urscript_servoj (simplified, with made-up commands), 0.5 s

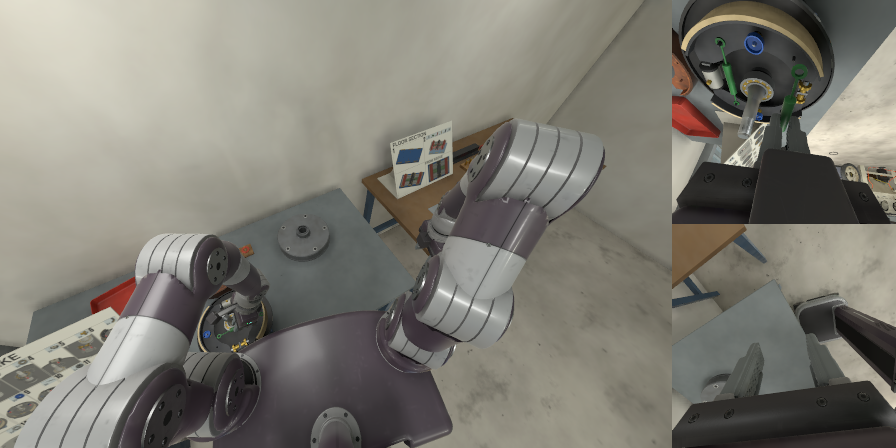R joints 40 2 25 126 0 27 -126, 261 -361 311, 0 0 -100, -100 8 0, 54. L joints -15 -7 86 92 -49 34 -13, 242 237 169, -13 47 -87, -97 -26 0, 11. Torso joints 910. Base. Camera 11 -19 917, 57 -15 -81, -25 -97 0
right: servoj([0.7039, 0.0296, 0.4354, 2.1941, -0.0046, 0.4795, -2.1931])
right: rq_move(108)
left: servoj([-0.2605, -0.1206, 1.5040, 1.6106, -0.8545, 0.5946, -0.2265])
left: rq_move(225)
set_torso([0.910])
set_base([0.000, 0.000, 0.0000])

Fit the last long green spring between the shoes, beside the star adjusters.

right: servoj([0.7042, 0.0213, 0.4332, 2.1918, -0.0056, 0.4919, -2.1925])
left: servoj([-0.0721, 0.1093, 1.4902, 1.5826, -1.3164, 0.4963, 0.0972])
left: rq_move(254)
set_torso([0.907])
set_base([0.000, 0.000, 0.0002])
